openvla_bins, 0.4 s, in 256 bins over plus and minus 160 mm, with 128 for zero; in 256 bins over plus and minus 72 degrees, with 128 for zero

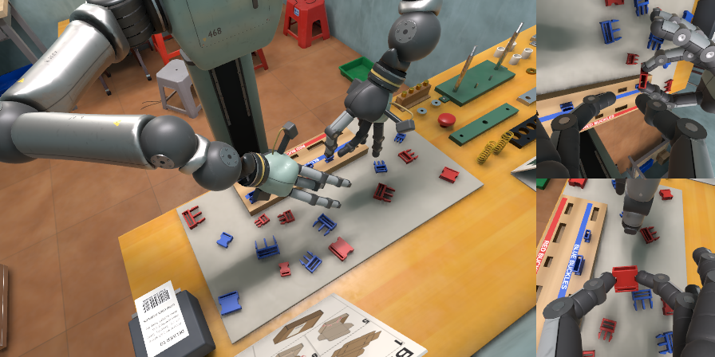R 90 -6 612, 73 5 69, 59 45 -67, 22, tips 0 -21 144, 23 78 145, 0 19 146, -23 78 145. L 143 -60 603, -40 73 55, -79 4 -61, 21, tips 0 20 145, 23 -102 129, 0 -19 147, -23 -103 129. Base. Camera 646, -12 -58 -80

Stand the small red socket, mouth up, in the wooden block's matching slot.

144 123 135 149 134 139 15 128 128 128 128 128 128 128 128 128 128 128 128 125 129 128 128 128 128 44 128 128 128 128 128 128 128 128 128 128 128 128 128 128 128
